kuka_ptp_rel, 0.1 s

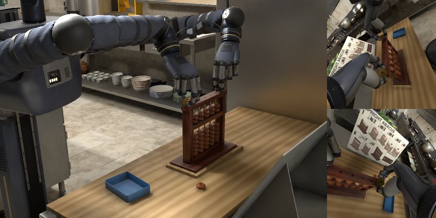R joints 109 3 -99 86 75 -96 108, 552 46 230, 0 0 -100, 89 -46 0, 21, tips 16 29 124, 24 65 124, 6 65 125, -9 40 59, -21 40 54. L joints 92 46 -78 74 117 -80 -52, 591 217 231, 0 1 -100, -15 99 1, 20, tips 14 -29 124, 24 -65 125, 6 -63 125, -9 -40 59, -21 -40 53. Torso joints 647. Base. Camera 1025 -986 614, -44 83 -34, 89 46 -3

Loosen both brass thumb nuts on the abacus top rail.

R: PTP_REL {A1 -0.73, A2 3.08, A3 0.85, A4 2.72, A5 -1.45, A6 4.94, A7 -8.07}
R: GRIP(6.0)
R: SET_thumb({thumb_x -0.4, thumb_y 1.7, thumb_z -0.6})
R: SET_ring({ring_x -0.4, ring_y 1.0, ring_z -0.6})
L: PTP_REL {A1 0.99, A2 2.16, A3 -1.47, A4 5.21, A5 -5.85, A6 4.50, A7 13.34}
L: GRIP(5.7)
L: SET_ring({ring_x 0.1, ring_y -0.4, ring_z -1.2})
